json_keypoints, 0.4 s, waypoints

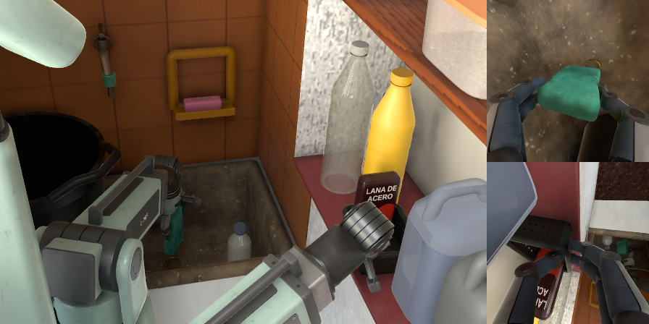R 523 92 464, 34 54 -77, -94 18 -29, 0, tips 0 -9 145, 12 9 146, -12 7 146. L 288 639 146, 12 32 -94, -53 -78 -33, 75, tips 0 51 145, 12 -41 147, -12 -42 147. Camera 56 -606 1228, 27 77 -58, 95 -31 2
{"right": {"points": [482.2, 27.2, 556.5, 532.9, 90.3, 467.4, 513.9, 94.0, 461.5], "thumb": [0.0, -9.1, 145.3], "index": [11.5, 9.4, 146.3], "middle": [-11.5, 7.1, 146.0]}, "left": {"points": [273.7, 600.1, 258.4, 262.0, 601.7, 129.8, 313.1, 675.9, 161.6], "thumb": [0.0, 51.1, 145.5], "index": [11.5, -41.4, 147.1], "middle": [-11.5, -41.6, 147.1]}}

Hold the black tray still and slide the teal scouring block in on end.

{"right": {"points": [482.4, 27.0, 556.8, 533.1, 90.2, 467.7, 514.3, 93.9, 461.9], "thumb": [0.0, -0.7, 141.5], "index": [11.5, 2.4, 143.6], "middle": [-11.5, 2.5, 143.9]}, "left": {"points": [273.7, 600.1, 258.4, 265.9, 607.4, 132.3, 309.1, 670.2, 159.1], "thumb": [0.0, 48.1, 145.5], "index": [11.5, -38.7, 147.0], "middle": [-11.5, -39.6, 146.1]}}
